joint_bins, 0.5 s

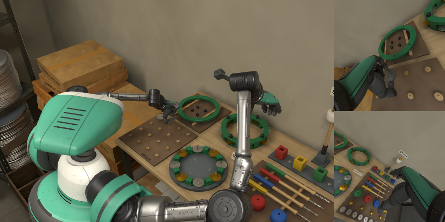R joints 132 59 -75 89 -94 99 -151, 535 -306 418, 0 0 -100, 100 0 0, 96, tips 15 -12 123, 21 106 124, 4 106 125, -13 107 122, -28 104 102. L joints 98 48 -92 92 51 -70 71, 647 236 58, 1 1 -100, -94 -33 -1, 23, tips 16 -20 106, 16 -73 108, 6 -44 69, -10 -41 61, -22 -40 55. Torso joints 173. Base. Camera -223 -769 1107, 52 61 -60, 73 -68 -6

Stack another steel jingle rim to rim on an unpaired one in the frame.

128 128 128 128 128 128 128 255 128 128 128 128 128 128 128 128 128 128 128 128 128 128 128 130 99 127 161 121 88 179 55 128 128 128 128 128 128 128 128 128 128 128 128 128 128 127 128 128 128 128
